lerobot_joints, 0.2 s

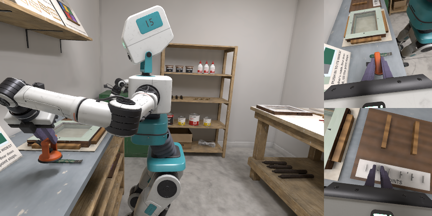R joints 92 97 -90 134 -101 71 33, 389 -378 47, 41 4 -91, 10 -100 0, 16. L joints 98 87 -88 95 -49 90 -75, 392 359 132, 3 -64 -76, -100 -5 0, 21. Torso joints 329. Base. Camera -1 1031 412, -2 -98 -21, -100 1 4
{"right_j1.pos": 92.1, "right_j2.pos": 97.2, "right_j3.pos": -89.9, "right_j4.pos": 133.7, "right_j5.pos": -101.5, "right_j6.pos": 71.2, "right_j7.pos": 32.8, "right_grip.pos": 13, "left_j1.pos": 98.0, "left_j2.pos": 86.7, "left_j3.pos": -88.3, "left_j4.pos": 95.2, "left_j5.pos": -49.5, "left_j6.pos": 90.0, "left_j7.pos": -74.8, "left_grip.pos": 17, "t1.pos": 329.4, "forward.pos": 0.0, "left.pos": 0.0, "turn_left.pos": 0.0}

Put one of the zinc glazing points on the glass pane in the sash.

{"right_j1.pos": 92.1, "right_j2.pos": 97.2, "right_j3.pos": -89.9, "right_j4.pos": 133.6, "right_j5.pos": -101.4, "right_j6.pos": 71.2, "right_j7.pos": 32.7, "right_grip.pos": 13, "left_j1.pos": 95.0, "left_j2.pos": 87.6, "left_j3.pos": -89.8, "left_j4.pos": 95.3, "left_j5.pos": -50.2, "left_j6.pos": 87.1, "left_j7.pos": -78.2, "left_grip.pos": 0, "t1.pos": 329.5, "forward.pos": 0.0, "left.pos": 0.0, "turn_left.pos": 0.0}
